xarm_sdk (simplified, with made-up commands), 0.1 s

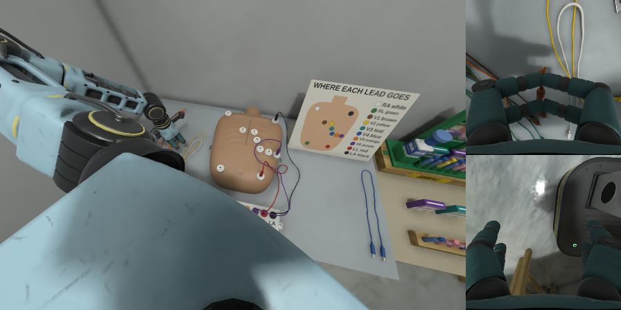R -52 -290 510, -5 0 -100, -5 100 0, 112, tips 19 -66 131, 19 66 131, -19 66 131, -19 -66 131. L 229 482 838, 3 0 -100, -3 -100 0, 0, tips 19 5 108, 19 -6 109, -19 -5 105, -19 5 105. Base. Head 40 62. Camera 99 43 1440, 36 30 -88, 64 -77 0
right.set_servo_cartesian([-52.1, -289.9, 510.4, 179.9, -2.7, -176.9])
right.set_gripper_position(850)
right.move_thumb(18.6, -66.0, 131.1)
right.move_index(18.6, 65.9, 131.1)
right.move_middle(-18.6, 65.8, 131.2)
right.move_ring(-18.6, -65.9, 131.1)
left.set_servo_cartesian([228.8, 481.5, 837.9, 179.9, -1.8, -2.0])
left.set_gripper_position(0)
left.move_thumb(18.6, 4.6, 108.2)
left.move_index(18.6, -5.6, 109.2)
left.move_middle(-18.6, -5.2, 105.3)
left.move_ring(-18.6, 5.1, 104.9)
base.move(0.0, 0.0, 0.0)
head.move(40.1, 62.0)

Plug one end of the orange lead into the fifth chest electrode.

right.set_servo_cartesian([-52.0, -289.9, 510.3, 179.9, -2.7, -176.8])
right.move_thumb(18.6, -65.8, 131.2)
right.move_index(18.6, 65.7, 131.2)
right.move_middle(-18.6, 65.7, 131.2)
right.move_ring(-18.6, -65.7, 131.2)
left.set_servo_cartesian([214.9, 480.2, 792.3, 180.0, -1.4, -2.0])
left.set_gripper_position(2)
left.move_thumb(18.6, -5.4, 100.2)
left.move_index(18.6, 9.9, 95.0)
left.move_middle(-18.6, 3.7, 97.9)
left.move_ring(-18.6, -3.0, 98.5)
base.move(0.0, 0.2, 0.0)
